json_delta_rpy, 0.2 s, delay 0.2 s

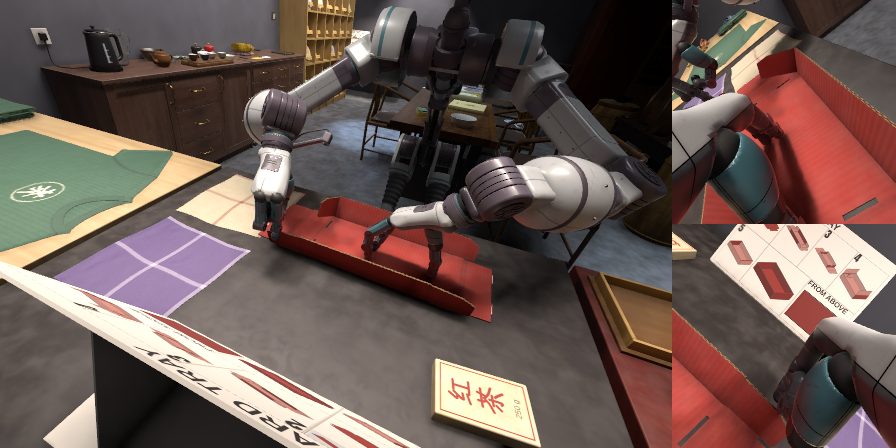R 823 -204 882, 11 3 -99, 97 23 12, 0, tips 30 54 100, 26 59 153, 8 54 93. L 723 61 840, 3 -3 -100, 6 100 -3, 119, tips 22 12 151, 30 -128 154, 6 -130 154. Base. Camera 1273 85 1271, -78 -27 -56, -38 92 10

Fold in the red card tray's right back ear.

{"right": {"position": {"x": -0.2, "y": 0.1, "z": -0.8}}, "left": {"grip": 0.89}}
